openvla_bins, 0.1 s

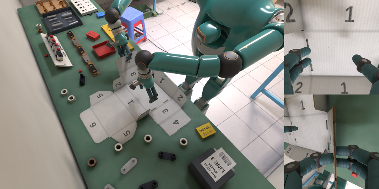R -77 -190 928, 30 83 47, -51 -27 81, 0, tips 0 -4 125, 12 12 129, -12 12 129. L 24 -7 840, 7 55 83, -55 -68 49, 80, tips 0 49 145, 12 -48 147, -12 -48 147. Base. Camera 751, -1 -57 -82

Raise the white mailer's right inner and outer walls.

128 128 128 128 128 128 0 128 128 128 128 128 128 128 128 128 128 128 128 128 128 128 161 128 128 128 128 128 128 128 128 128 128 128 128
